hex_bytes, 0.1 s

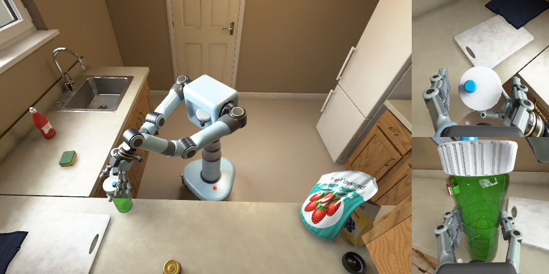R -383 867 481, 29 14 -95, -96 -1 -29, 68. L -395 769 479, -47 71 -53, -76 -2 65, 104. Camera 973, 0 71 71, 100 -1 0

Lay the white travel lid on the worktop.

8008008008008008007997FD8247F76787F6993009
